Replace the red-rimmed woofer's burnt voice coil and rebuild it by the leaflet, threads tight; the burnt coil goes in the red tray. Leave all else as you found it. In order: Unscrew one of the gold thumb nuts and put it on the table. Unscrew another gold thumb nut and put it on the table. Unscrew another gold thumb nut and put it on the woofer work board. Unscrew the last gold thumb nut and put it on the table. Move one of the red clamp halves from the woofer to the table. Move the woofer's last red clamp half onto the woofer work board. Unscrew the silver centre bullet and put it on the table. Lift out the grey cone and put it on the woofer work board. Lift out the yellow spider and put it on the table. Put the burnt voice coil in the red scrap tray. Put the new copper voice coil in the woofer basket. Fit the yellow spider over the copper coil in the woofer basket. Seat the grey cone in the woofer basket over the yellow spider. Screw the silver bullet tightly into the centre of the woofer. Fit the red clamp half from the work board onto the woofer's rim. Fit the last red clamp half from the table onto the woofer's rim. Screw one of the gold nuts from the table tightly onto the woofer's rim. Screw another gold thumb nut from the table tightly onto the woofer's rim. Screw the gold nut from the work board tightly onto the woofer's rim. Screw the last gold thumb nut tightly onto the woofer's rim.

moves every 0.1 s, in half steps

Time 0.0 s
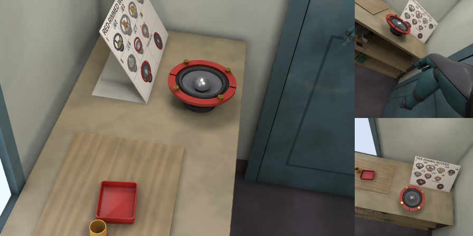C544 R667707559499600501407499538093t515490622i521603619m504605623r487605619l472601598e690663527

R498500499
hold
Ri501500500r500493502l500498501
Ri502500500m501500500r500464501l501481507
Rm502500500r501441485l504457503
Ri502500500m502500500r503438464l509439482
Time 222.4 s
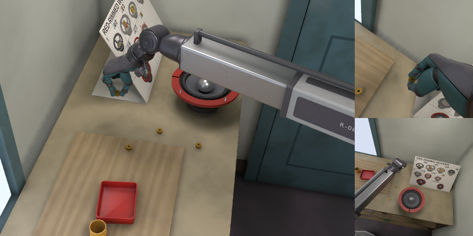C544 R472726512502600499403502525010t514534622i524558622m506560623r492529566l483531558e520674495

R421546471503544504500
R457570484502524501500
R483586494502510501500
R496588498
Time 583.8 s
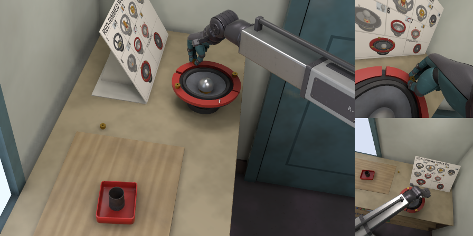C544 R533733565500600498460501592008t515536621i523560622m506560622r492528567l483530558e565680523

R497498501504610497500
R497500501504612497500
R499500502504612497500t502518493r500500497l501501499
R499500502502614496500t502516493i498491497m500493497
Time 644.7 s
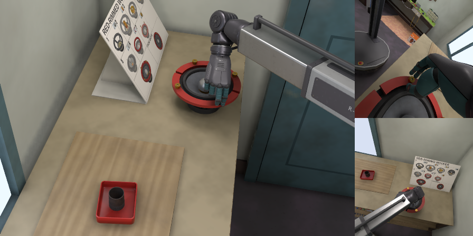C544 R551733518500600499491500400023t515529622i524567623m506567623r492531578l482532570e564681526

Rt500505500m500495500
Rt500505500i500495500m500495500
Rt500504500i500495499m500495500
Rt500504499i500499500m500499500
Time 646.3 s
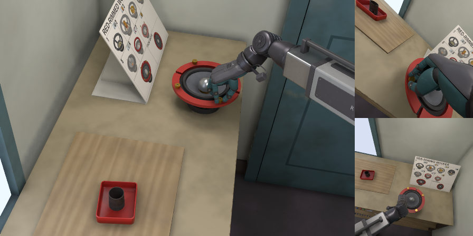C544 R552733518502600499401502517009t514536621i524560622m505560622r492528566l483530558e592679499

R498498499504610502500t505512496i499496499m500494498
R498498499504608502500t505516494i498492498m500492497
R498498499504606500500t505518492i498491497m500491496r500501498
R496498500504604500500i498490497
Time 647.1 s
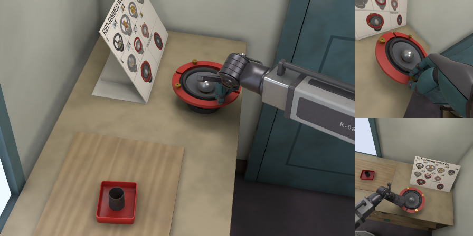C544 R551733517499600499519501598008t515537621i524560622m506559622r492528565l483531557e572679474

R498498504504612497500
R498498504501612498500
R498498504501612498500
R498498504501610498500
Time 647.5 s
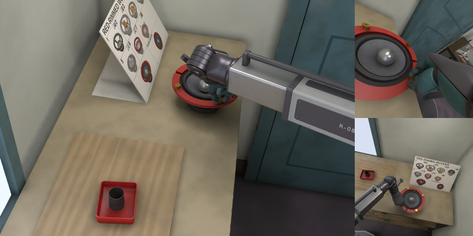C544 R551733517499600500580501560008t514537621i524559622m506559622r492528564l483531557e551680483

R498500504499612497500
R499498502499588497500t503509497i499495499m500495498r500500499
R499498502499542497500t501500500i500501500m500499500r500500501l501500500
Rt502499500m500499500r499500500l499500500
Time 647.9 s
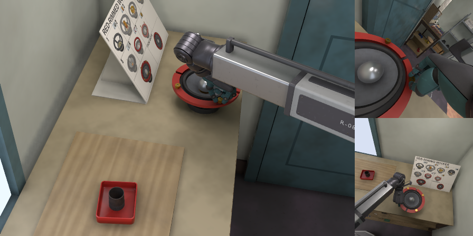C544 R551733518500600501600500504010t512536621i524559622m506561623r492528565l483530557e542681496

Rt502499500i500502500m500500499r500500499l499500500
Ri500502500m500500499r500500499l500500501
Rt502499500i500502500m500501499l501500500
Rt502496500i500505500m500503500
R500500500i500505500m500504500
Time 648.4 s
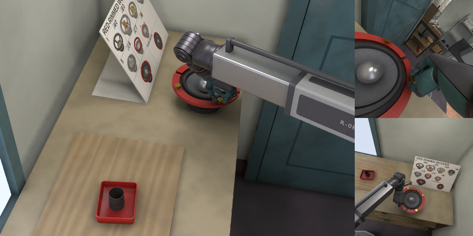C544 R551733518500600500600500504014t514533621i524563623m506563622r492528565l483530557e542681497

Ri500503499m500502500
Rt500497500i500501500m500501500r500500504l501499505
Rm500501500r499502509l500501508
Rl500501506
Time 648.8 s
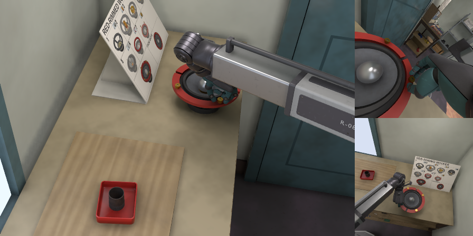C544 R551733518500600500600500504021t514530621i524566622m506565622r492529569l483530560e542681497

Rm500501501r500501505l499502509
Rr500501503l500501506
Rr500501503l500501506
R499486502500496500500r500501503l500501502
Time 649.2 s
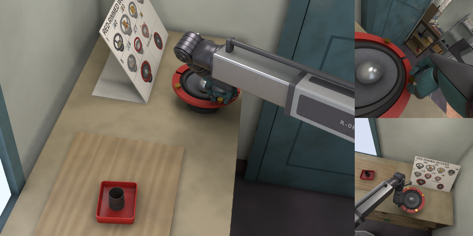C544 R551733518500600500600500504022t514529621i524566623m506566623r492531576l482531568e542681497

R499462502500488500500t501500501l500501502
R497442505500472500500t501496501i500505501m500504500r500500501l500501502
R496432513498452499500t501492500i500508500m500508499
R494438522498432499500t500489500i499511500m500511500
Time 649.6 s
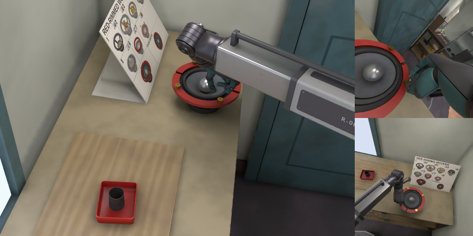C544 R550724519500600500598500519026t515527622i524568623m506568623r492531578l482532570e544671493

R494454526500418500500t500488500i499511500m500511500
R494466526500412500500t500488500i500512500m500511500
R494468526500408500500t500488500i500511500m500511500
R494468526501408503500t500490500i500510500m500510500
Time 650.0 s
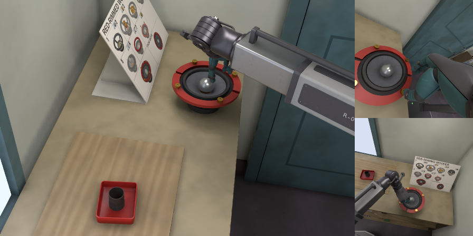C544 R549713525501600499562501578057t515512622i524584623m506584623r492531578l482532570e554663485

R494468526501408503500
R494470526502408501500
R494468526502410501500
R494468526499408502500
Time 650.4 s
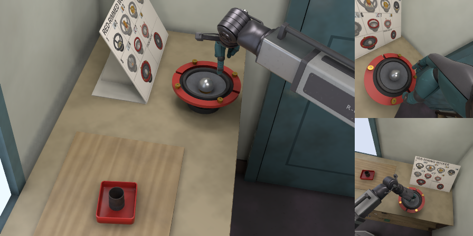C544 R548706530501600499498501600069t515505622i523590623m506590623r492531578l482532570e570657485

R495470529499408502500
R496472527500418504500
R496476522498430504500
R495482515499452502500
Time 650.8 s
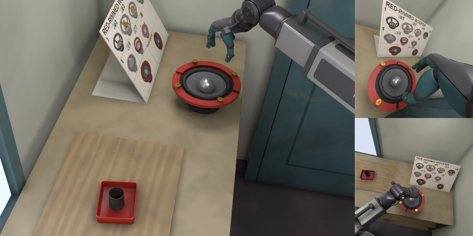C544 R547700535501600500441501580070t515505622i523590623m506590623r492531578l482532570e582652496

R497492507501478503500
hold
hold
hold
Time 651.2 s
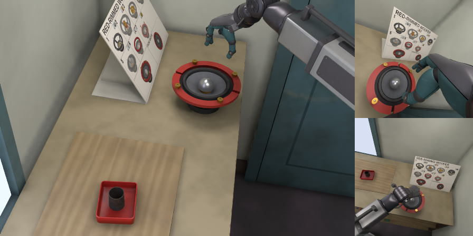C544 R547698536500600501433500574070t515505622i523590623m506590623r492531578l482532570e583651498

hold
hold
hold
hold
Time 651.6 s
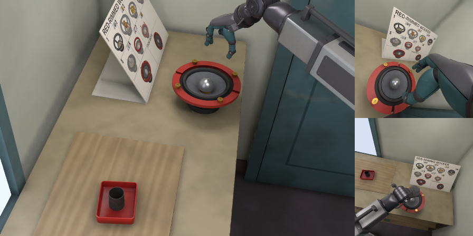C544 R547698536500600500433500574070t515505622i523590623m506590623r492531578l482532570e583651498

hold
hold
hold
hold
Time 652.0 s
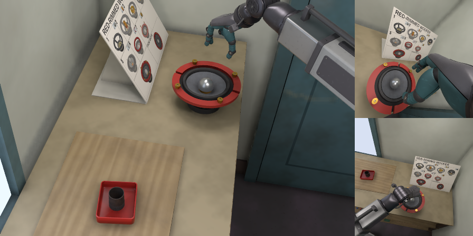C544 R547698536500600500433500574070t515505622i523590623m506590623r492531578l482532570e583651498

done
